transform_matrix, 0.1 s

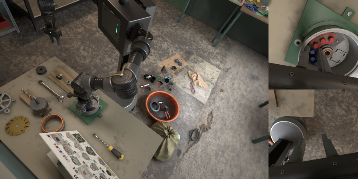R 446 -243 111, 0 0 -100, 56 -83 0, 43. L 493 329 39, 0 0 -100, -85 -53 0, 20. Base. Camera 646 783 973, -45 -37 -81, -80 58 18
right matrix: 0.831 0.557 -0.002 0.446 0.557 -0.831 -0.002 -0.243 -0.002 0.000 -1.000 0.111; gripper: 0.043
left matrix: 0.532 -0.847 0.004 0.493 -0.847 -0.532 -0.004 0.329 0.006 -0.001 -1.000 0.039; gripper: 0.020
base: 0.000 0.000 0.000

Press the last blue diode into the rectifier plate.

right matrix: 0.847 0.531 0.003 0.465 0.531 -0.847 -0.001 -0.191 0.002 0.002 -1.000 0.105
left matrix: 0.533 -0.846 0.002 0.493 -0.846 -0.533 -0.006 0.330 0.006 0.002 -1.000 0.039; gripper: 0.021
